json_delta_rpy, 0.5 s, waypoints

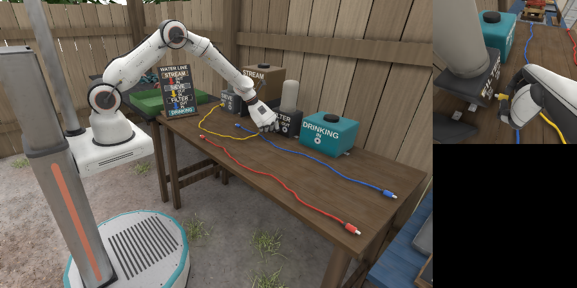R 803 -225 35, 48 20 -86, -5 -97 -26, 3, tips 25 50 153, 25 83 157, 9 64 89, -14 62 79, -31 60 72. Base. Camera -156 -961 579, 55 69 -48, 78 -63 -1

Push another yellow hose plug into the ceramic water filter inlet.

{"arm": {"position": {"x": 17.9, "y": 0.9, "z": 1.6}, "rotation": {"roll": 0.1, "pitch": 0.5, "yaw": -0.4}, "grip": 0.00, "thumb": {"thumb_x": 1.6, "thumb_y": 11.4, "thumb_z": -4.8}, "index": {"index_x": 2.0, "index_y": -10.9, "index_z": -6.1}, "middle": {"middle_x": 0.0, "middle_y": -0.3, "middle_z": -0.1}, "ring": {"ring_x": -0.2, "ring_y": 0.2, "ring_z": -0.5}, "little": {"little_x": 0.7, "little_y": -0.1, "little_z": 0.4}}, "base": {"forward": 0.2, "left": 0.0, "turn_left": 0.0}}
